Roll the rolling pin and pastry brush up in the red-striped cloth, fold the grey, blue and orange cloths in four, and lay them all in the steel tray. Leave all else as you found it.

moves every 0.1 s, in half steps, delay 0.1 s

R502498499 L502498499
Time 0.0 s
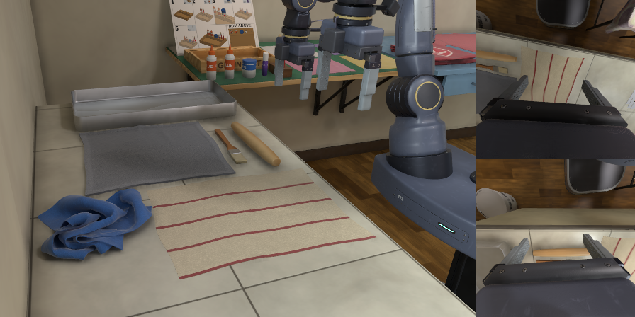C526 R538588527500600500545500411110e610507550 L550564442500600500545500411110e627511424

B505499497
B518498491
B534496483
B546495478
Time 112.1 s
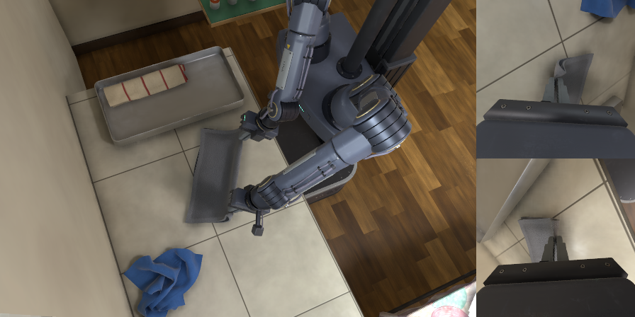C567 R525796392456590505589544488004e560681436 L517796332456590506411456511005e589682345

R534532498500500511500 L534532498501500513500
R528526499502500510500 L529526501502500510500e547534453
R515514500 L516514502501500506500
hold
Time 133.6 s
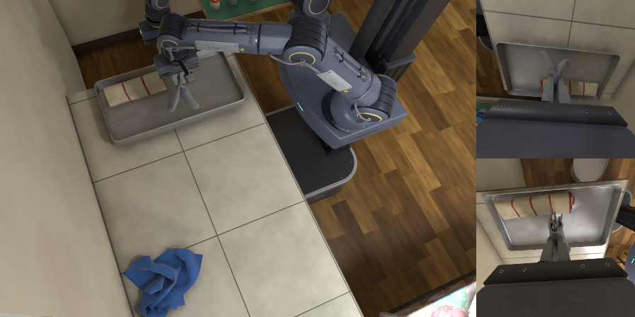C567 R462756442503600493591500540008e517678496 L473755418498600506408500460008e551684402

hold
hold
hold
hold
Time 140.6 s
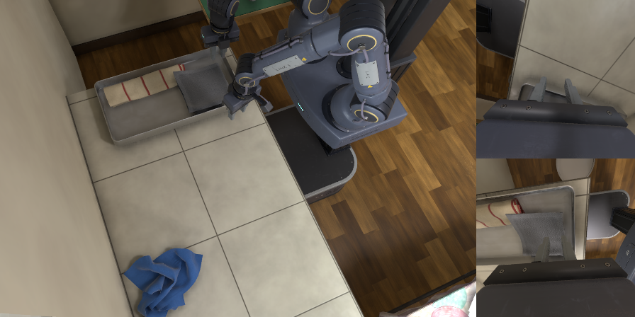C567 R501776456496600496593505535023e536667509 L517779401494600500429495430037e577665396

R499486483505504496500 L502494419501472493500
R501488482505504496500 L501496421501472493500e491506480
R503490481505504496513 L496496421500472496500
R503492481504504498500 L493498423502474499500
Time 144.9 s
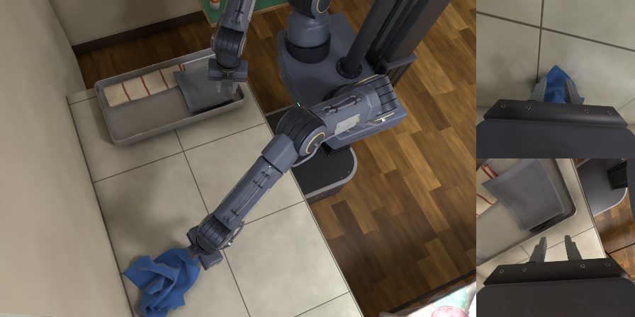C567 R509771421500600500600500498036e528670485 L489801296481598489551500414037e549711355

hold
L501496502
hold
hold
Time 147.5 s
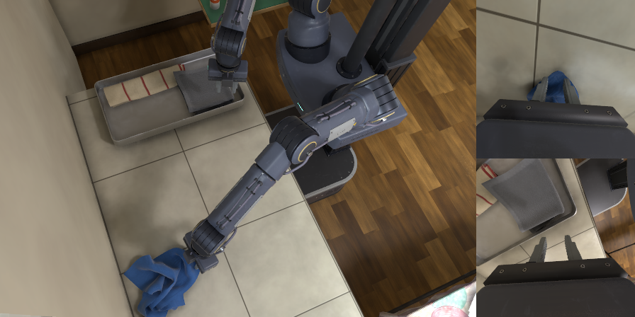C567 R509771422500600500600500498036e528670485 L488806296482598489551500414031e548715354

hold
L503504503500500500503
L503504503500500500497
hold
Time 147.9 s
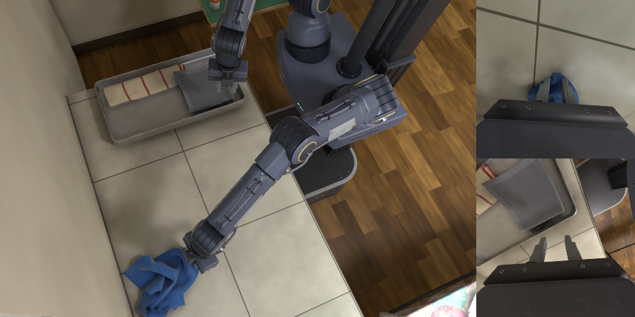C567 R509771422500600500600500498036e528670485 L488806296482598489551500414026e548715354

hold
hold
hold
hold
L503502503500500500493
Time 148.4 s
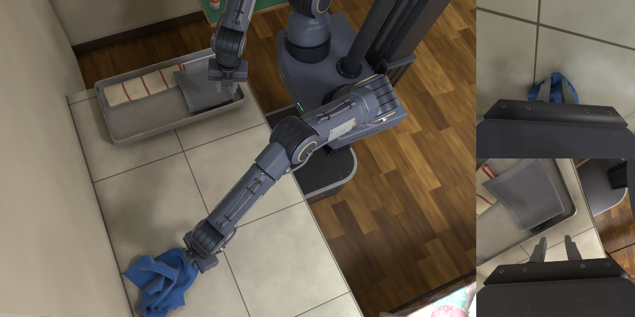C567 R509771422500600500600500498036e528670485 L488806296482598489551500414020e548715354

hold
L503504501
hold
L503504501502500499493
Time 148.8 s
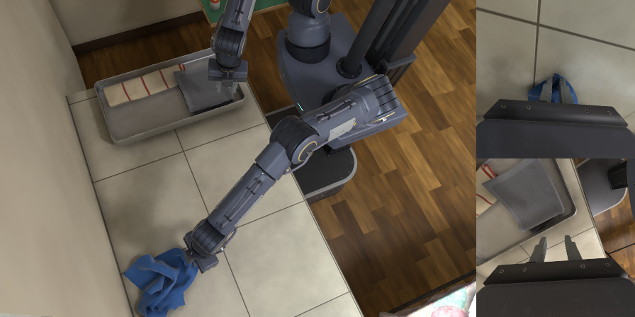C567 R509771422500600500600500498036e528670485 L488806296482598489551500414013e548715354

L503502501500500500493
hold
L502504504
hold
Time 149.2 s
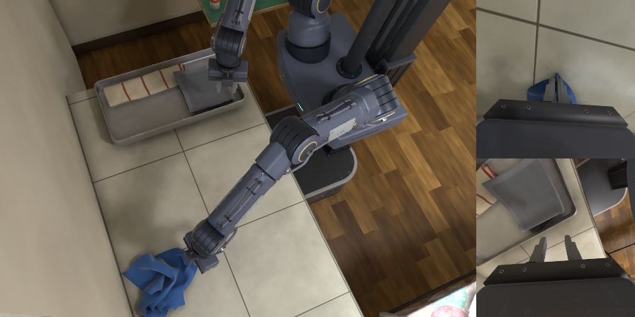C567 R509771421500600500600500498036e528670485 L488806296482598489551500414004e548715354

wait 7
L503502503
hold
L501504502
hold
hold
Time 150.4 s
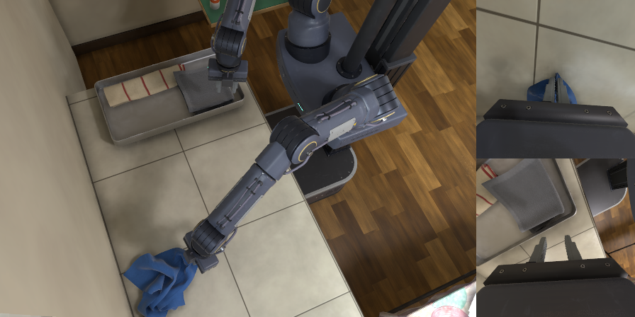C567 R509771422500600500600500498036e528670485 L488806296482598489551500414003e548715354

hold
L503502501
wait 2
L501504502
hold
L503502503
hold
L501504502
hold
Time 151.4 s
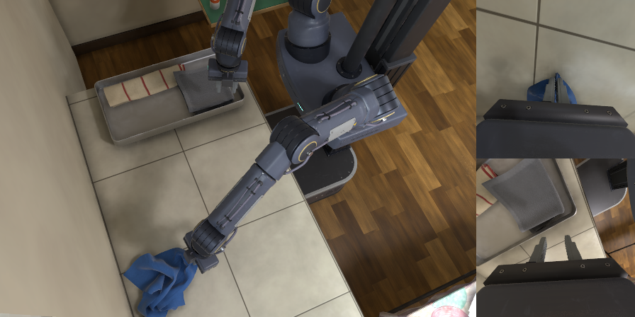C567 R509771422500600500600500498036e528670485 L488806296482598489551500414003e548715354

hold
hold
L503502501
hold
hold
L503504501
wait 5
L503502501
hold
hold
L501504502
hold
L503502503
hold
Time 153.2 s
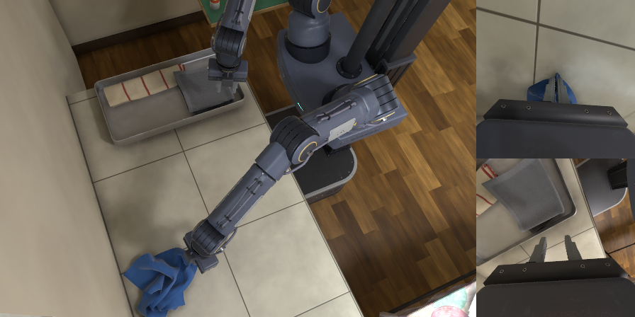C567 R509771422500600500600500498036e528670485 L488806296482598489551500414003e548715354

L503504501
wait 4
L501502502
hold
hold
hold
L503504501
hold
hold
L503502501
hold
hold
L506478504
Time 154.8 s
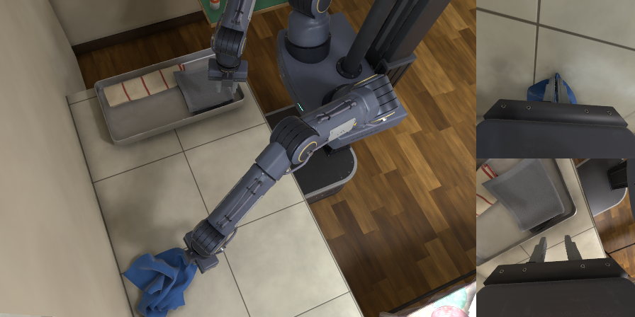C567 R509771422500600500600500498036e528670485 L488806296482598489551500414003e548715354

L508458509499500503500
L509446511498498505500
L511444515
L511444515497500503500
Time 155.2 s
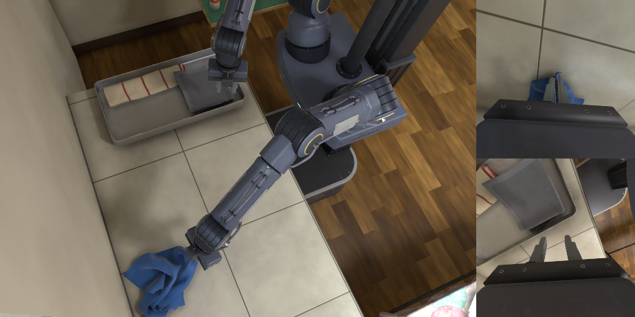C567 R509771421500600501600500498036e528670485 L490796298480597488552500414003e551705357

L509444516
L510442518497502503500
L511440519496504506500
L510438524497506508500
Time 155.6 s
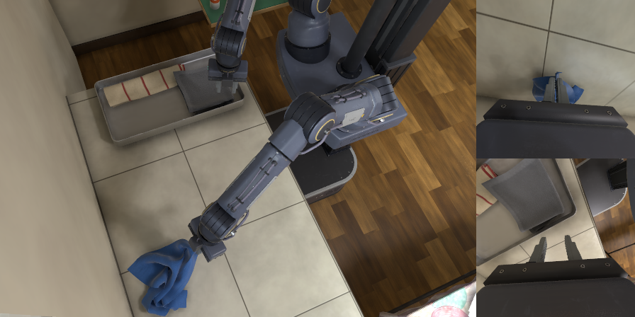C567 R509771421500600501600500498036e528670485 L492783301476596486550500413003e556694361

L509438526497506508500
L509434531496506506500
L509436531496504506500
L506436534496504506500
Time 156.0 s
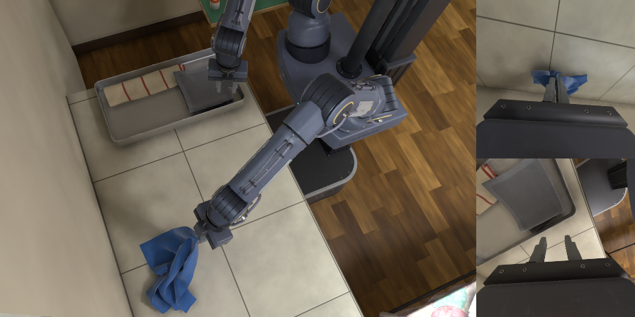C567 R509771421500600501600500498036e528670485 L493770307470594484546500411003e563682366

L507436536498506505500
L508436538498506505500
L507436541497506508500e534462533
L505438541497506508500
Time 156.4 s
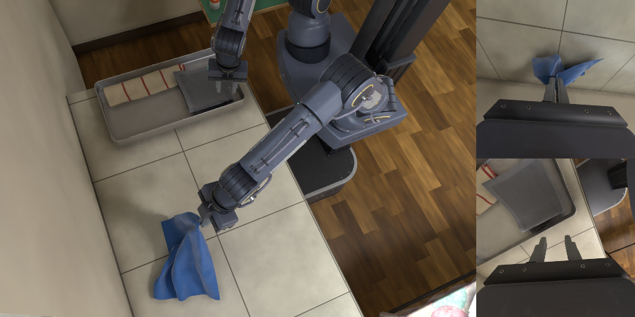C567 R509771421500600501600500498036e528670485 L495756315465592484543500410003e571673372

L505438541496506506500
L506440543496508506500
L504444544499510507500
L503442547499512507500
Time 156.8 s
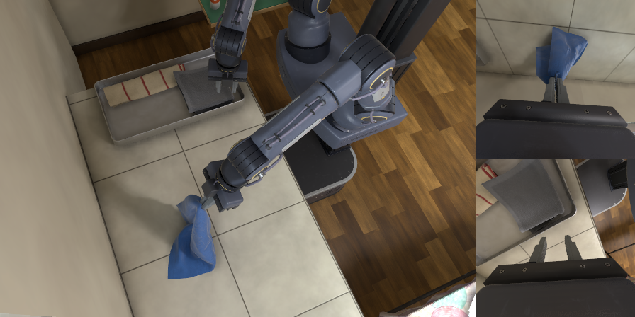C567 R509771422500600501600500498036e528670485 L495744324459590484537500407003e580667378

L499444548499512507500
L499444553499512507500
L498444555497510508500
L498446555497510508500
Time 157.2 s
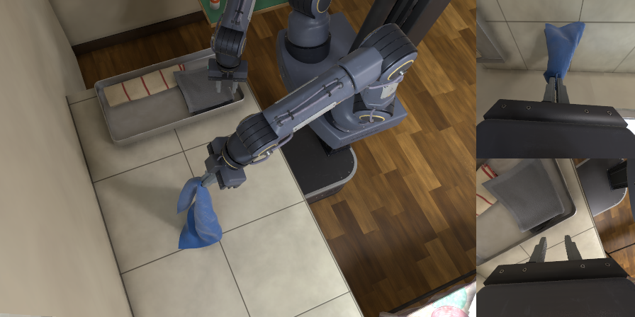C567 R509771422500600501600500498036e528670485 L495732335453587486529500404003e589662381

L497446558499512507500
L495446559499512507500
L494446561499512507500
L493446564499512507500
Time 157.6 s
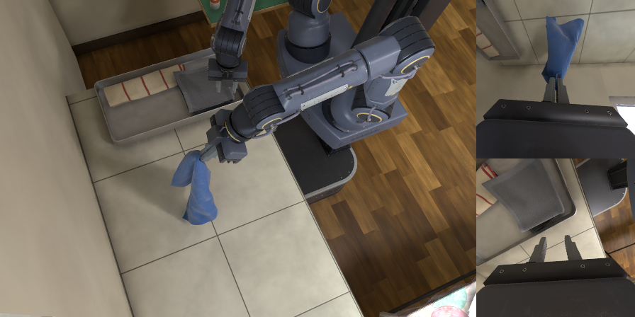C567 R509771422500600500600500498036e528670485 L493720348447584489521500402003e597660383

L494450561499510507500
L498468540498508505500
hold
hold
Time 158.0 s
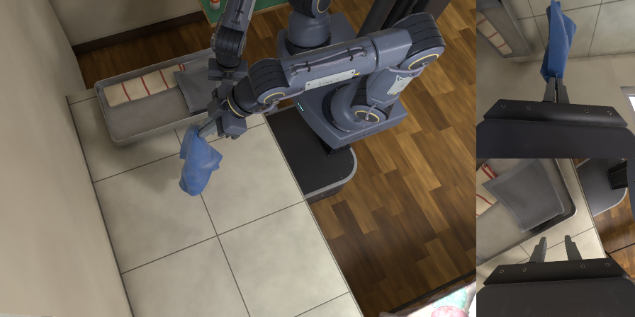C567 R509771422500600500600500498036e528670485 L493713356444582491515500401003e601659384

hold
hold
hold
hold
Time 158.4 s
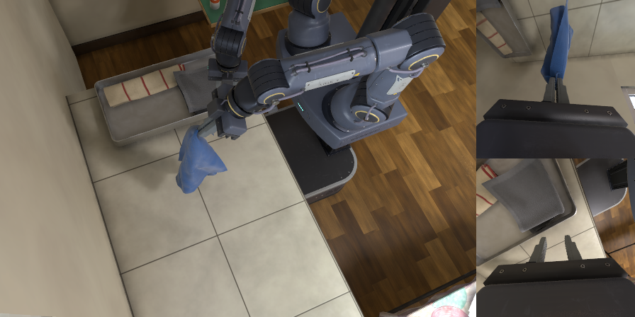C567 R509771422500600500600500498036e528670485 L492714356444582492515500401003e600659384

hold
hold
hold
hold
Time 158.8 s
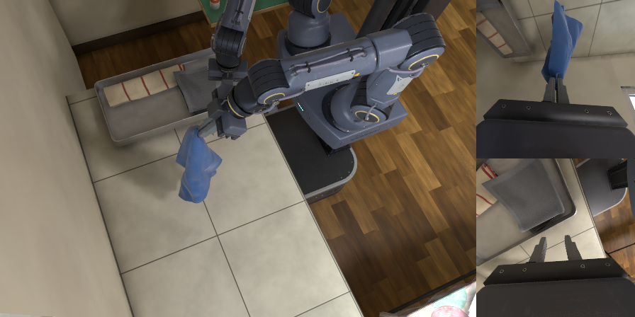C567 R509771422500600500600500498036e528670485 L492714356444582492515500401003e600659384

hold
hold
hold
hold
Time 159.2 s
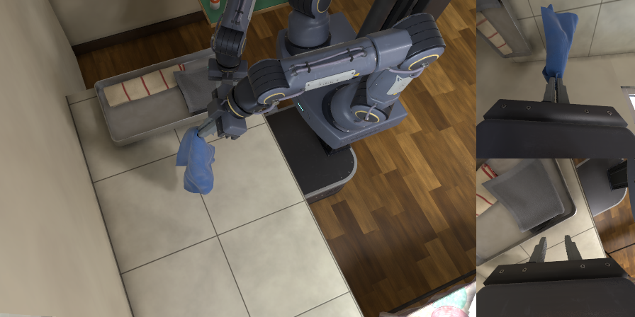C567 R509771422500600500600500498036e528670485 L492714356444582492515500401003e600659384

hold
hold
hold
hold
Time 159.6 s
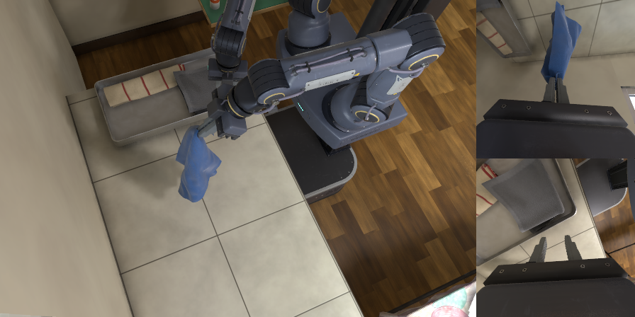C567 R509771422500600500600500498036e528670485 L492714356444582492515500401003e600659384

hold
hold
hold
hold
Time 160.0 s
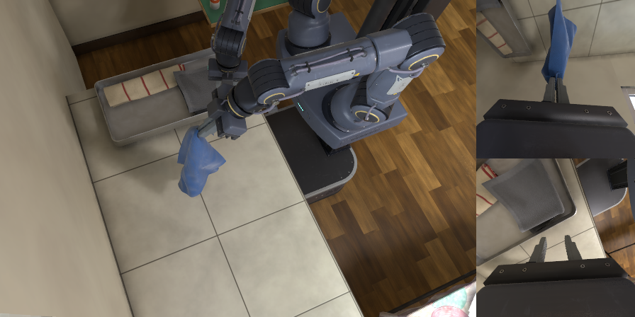C567 R509771422500600500600500498036e528670485 L492714356444582492515500401003e600659384

hold
hold
hold
hold
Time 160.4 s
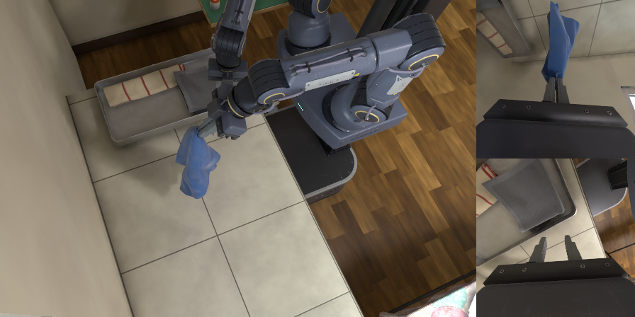C567 R509771422500600500600500498036e528670485 L492714356444582492515500401003e600659384

hold
hold
hold
hold
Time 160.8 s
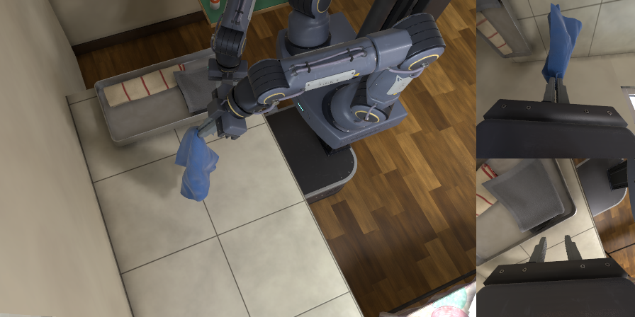C567 R509771422500600500600500498036e528670485 L492714356444582492515500401003e600659384

hold
hold
hold
hold
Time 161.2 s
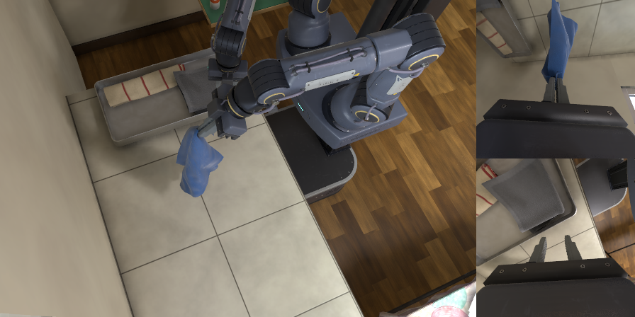C567 R509771422500600500600500498036e528670485 L492714356444582492515500401003e600659384

hold
hold
hold
hold
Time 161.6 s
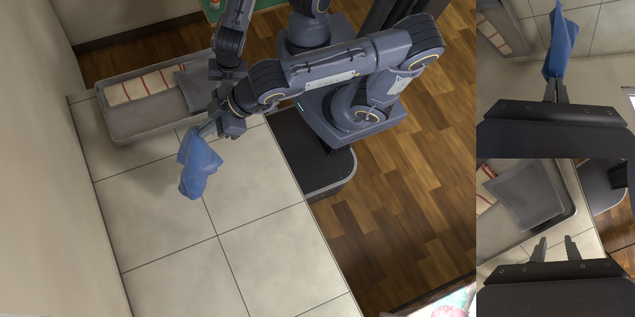C567 R509771422500600500600500498036e528670485 L492714356444582492515500401003e600659384

hold
hold
hold
hold
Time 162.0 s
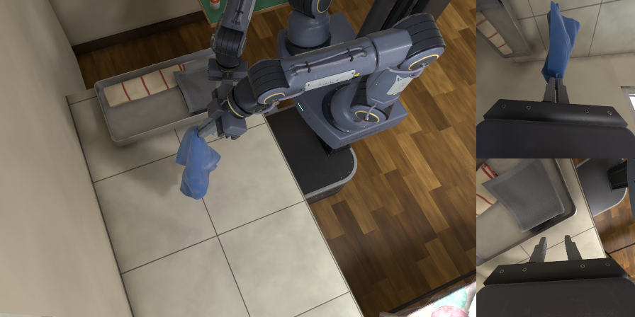C567 R509771422500600500600500498036e528670485 L492714356444582492515500401003e600659384

hold
hold
hold
hold
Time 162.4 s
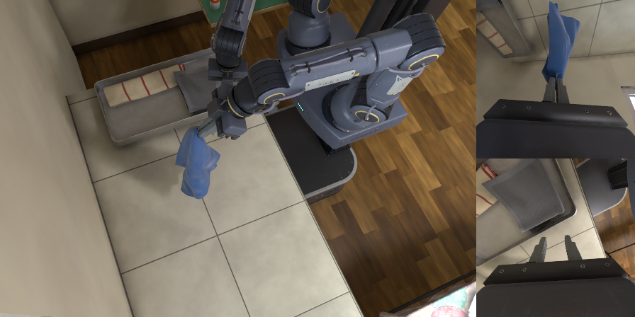C567 R509771422500600500600500498036e528670485 L492714356444582492515500401003e600659384

hold
hold
hold
hold
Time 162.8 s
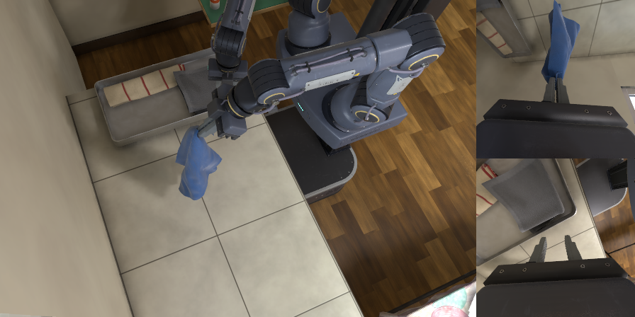C567 R509771422500600500600500498036e528670485 L492714356444582492515500401003e600659384

hold
hold
hold
hold
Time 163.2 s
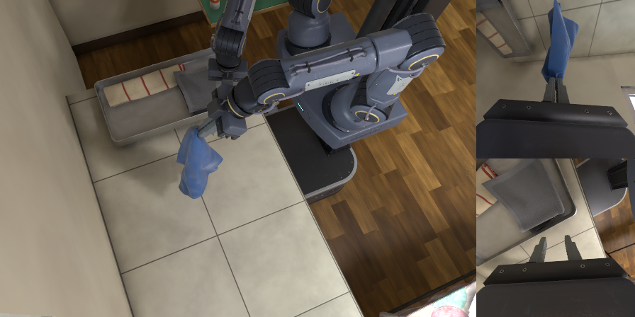C567 R509771422500600500600500498036e528670485 L492714356444582492515500401003e600659384

hold
hold
hold
hold
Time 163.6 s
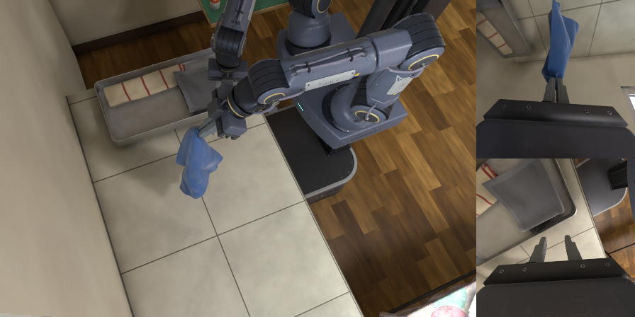C567 R509771422500600500600500498036e528670485 L492714356444582492515500401003e600659384

hold
hold
hold
hold
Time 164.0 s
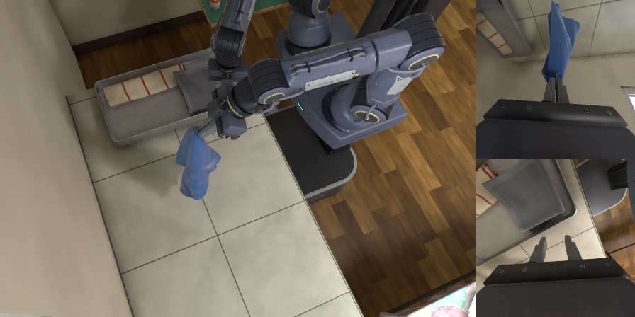C567 R509771422500600500600500498036e528670485 L492714356444582492515500401003e600659384

hold
hold
hold
hold
hold
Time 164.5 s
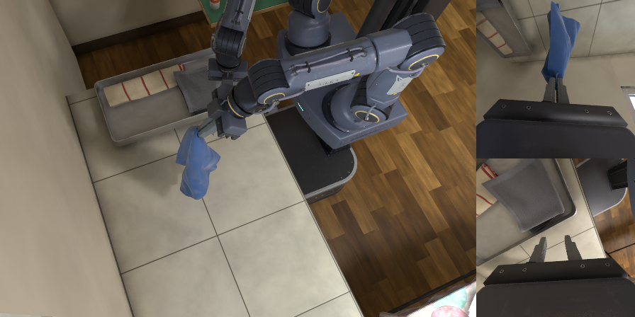C567 R509771422500600500600500498036e528670485 L492714356444582492515500401003e600659384

hold
hold
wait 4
R502498499498502501514
R504498483488504503500
